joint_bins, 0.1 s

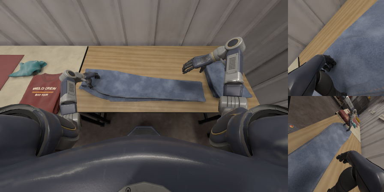R joints 49 53 -41 58 70 -102 -101, 521 -339 993, 15 0 -99, -3 100 -1, 96, tips 15 -12 123, 21 106 124, 4 106 126, -13 107 122, -28 104 102. L joints 57 35 -43 55 51 -59 -52, 531 414 837, -3 1 -100, -94 34 3, 83, tips 15 2 123, 21 -97 123, 5 -94 123, -12 -88 121, -27 -85 109. Torso joints 699. Base. Head 0 66. Camera 92 -1 1537, 41 0 -91, 0 -100 0

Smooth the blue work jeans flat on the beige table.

128 128 128 128 128 128 128 255 128 128 128 128 128 128 128 128 128 128 128 128 128 128 128 129 128 128 128 128 128 127 68 129 120 125 128 133 127 129 131 127 128 129 128 128 128 128 128 128 128 128 128 128
